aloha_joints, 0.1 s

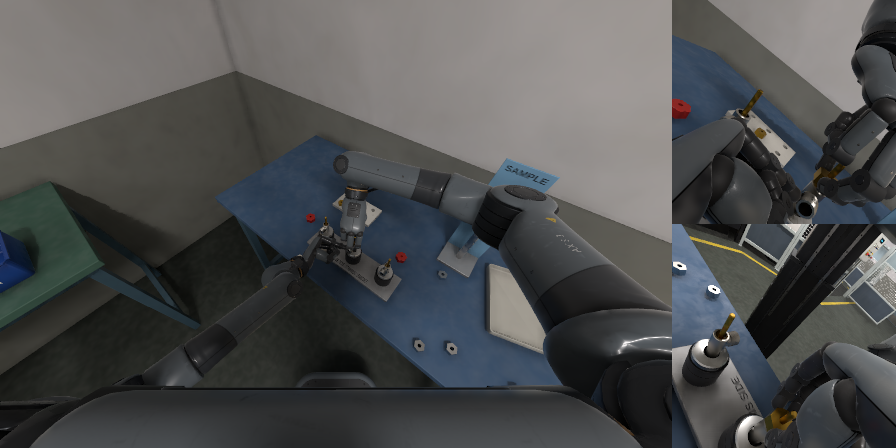R joints 67 30 -72 72 108 -96 -115, 512 -59 124, 1 0 -100, -98 21 -1, 17, tips 17 30 123, 25 64 125, 6 63 124, -13 40 65. L joints 2 29 -43 101 58 -5 45, 504 -21 85, 9 -96 -25, -100 -9 0, 0, tips 23 -44 81, 23 -47 124, 6 -44 75, -13 -40 67. Torso joints 798. Base. Head 0 52. Camera 126 2 696, 62 0 -79, 0 -100 0
[0.038, 0.500, -0.755, 1.756, 1.014, -0.086, 0.779, 0.00, 0.023, -0.044, 0.081, 0.023, -0.047, 0.124, 0.006, -0.044, 0.075, -0.013, -0.040, 0.067, 1.171, 0.525, -1.250, 1.259, 1.889, -1.677, -2.003, 0.18, 0.017, 0.030, 0.123, 0.025, 0.064, 0.125, 0.006, 0.063, 0.124, -0.013, 0.040, 0.065, 0.798, 0.000, 0.000, 0.000, 0.000, 0.907]

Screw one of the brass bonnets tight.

[0.036, 0.498, -0.753, 1.757, 1.012, -0.088, 0.778, 0.00, 0.023, -0.044, 0.080, 0.023, -0.048, 0.124, 0.006, -0.044, 0.075, -0.013, -0.040, 0.067, 1.090, 0.661, -1.186, 1.405, 1.918, -1.460, -1.648, 0.02, 0.020, 0.053, 0.115, 0.024, 0.050, 0.121, 0.006, 0.053, 0.119, -0.013, 0.040, 0.062, 0.798, 0.000, 0.000, 0.000, -0.001, 0.907]
